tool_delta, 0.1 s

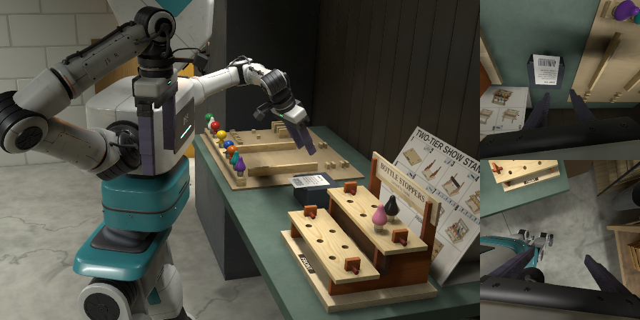R -153 414 1046, 0 100 0, -17 0 -99, 128. L 217 610 1634, 44 86 27, -50 -1 87, 50. Base. Camera 786, 1 37 93, 100 -2 0

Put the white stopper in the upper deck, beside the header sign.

R500500500500500500500 L488553513492500487500
